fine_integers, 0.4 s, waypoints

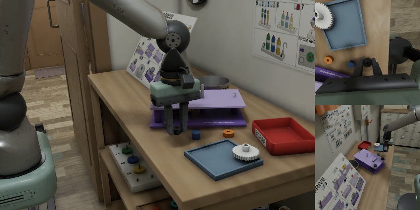R 437 -217 854, 1 0 -100, -100 0 -1, 25. Base. Camera 128 -935 1214, 32 88 -35, 93 -36 -5
43693,-21666,85439,-22182,22167,-88,2491,0,0,0

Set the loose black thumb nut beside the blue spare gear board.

41107,-22812,82039,-21964,22486,14,0,-2,50,0
